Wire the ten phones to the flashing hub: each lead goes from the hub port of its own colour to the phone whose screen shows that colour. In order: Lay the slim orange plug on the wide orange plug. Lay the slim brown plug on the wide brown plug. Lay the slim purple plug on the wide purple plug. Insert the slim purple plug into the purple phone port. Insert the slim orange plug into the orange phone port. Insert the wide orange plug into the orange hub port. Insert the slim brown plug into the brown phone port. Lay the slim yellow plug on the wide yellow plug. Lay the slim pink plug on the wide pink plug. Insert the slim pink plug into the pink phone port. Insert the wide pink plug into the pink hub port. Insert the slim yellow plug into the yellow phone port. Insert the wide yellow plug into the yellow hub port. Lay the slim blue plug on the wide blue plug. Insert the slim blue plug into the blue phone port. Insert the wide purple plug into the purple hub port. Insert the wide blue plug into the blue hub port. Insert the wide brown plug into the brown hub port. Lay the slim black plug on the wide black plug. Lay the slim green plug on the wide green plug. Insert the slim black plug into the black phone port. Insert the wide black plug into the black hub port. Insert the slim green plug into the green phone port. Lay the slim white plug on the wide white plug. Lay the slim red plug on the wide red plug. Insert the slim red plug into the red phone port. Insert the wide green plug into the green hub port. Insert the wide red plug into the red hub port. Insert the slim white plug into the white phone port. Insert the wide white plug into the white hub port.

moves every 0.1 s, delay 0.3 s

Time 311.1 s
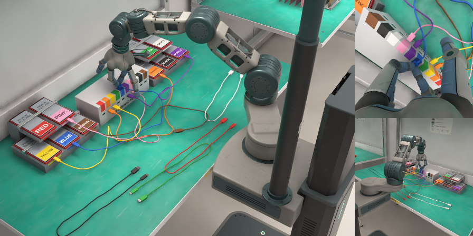C540 R439769624485598511443500418000t500490657i593500658m500505658r407500658e516692595

R500507498503499505500
R503503498507500510500
R504504498508500513500t500518489i501500499m500473480r499500500
R504504498509500513500t500521486m500468475
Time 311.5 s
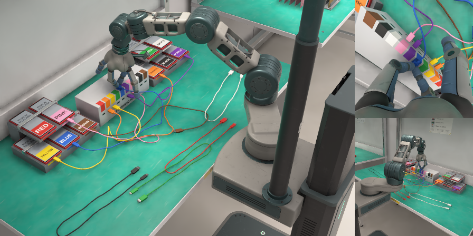C540 R438770624484598511443500417000t500489657i596500657m500505658r404500656e516692595

R503505498509500512500t500524484m500465471
R503505498508500511500t500527481m500461465
R502504499505500507500t500529478m500458460
Rt500530477m500457458
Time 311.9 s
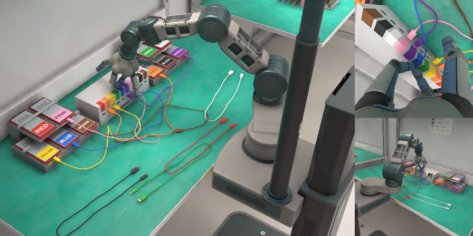C540 R439771623470593519444499417000t500489657i597500656m500505658r403500656e526688591

hold
R501504500500500500500
hold
hold
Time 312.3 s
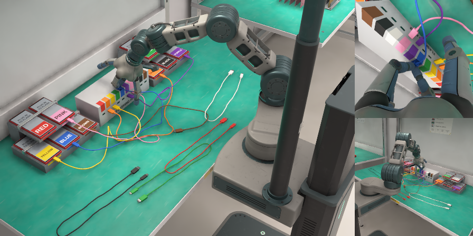C540 R439771623458586528444499417000t500489657i598500656m500505658r403500656e531687589

R508497496
R516491490e516492493
R526492483500500499500t500528479i499500500m500458461e523490489
R533500478t500523484i496500502m500464470r503500501e527490486
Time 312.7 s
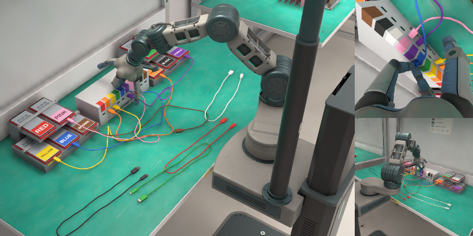C540 R439771623457586528444499417000t500489657i598500656m500505658r403500656e531687589

R531512479499500498500t500518489i495500502m500471478r504500502e520492489
R525522484498500497500t500515491i497500501m500475482r503500501
R513528492t500514492i501500500m500476484r501500500
R504527500r498500499
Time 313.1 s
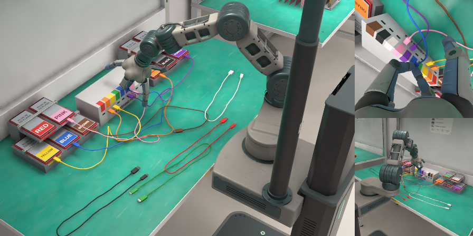C540 R449769616458586528444500417000t500490656i596500656m500506658r403500656e541683584

R500519502i503500499
R499511502
R500505501
R500502500
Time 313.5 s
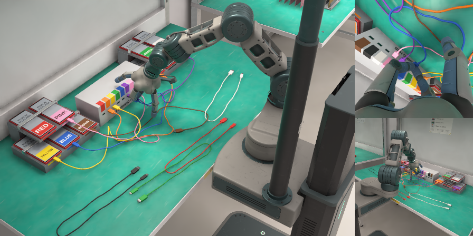C540 R456779613460588527444500417000t500490656i595500657m500506658r406500657e541683583

R500501500
hold
hold
R490500506498499501500
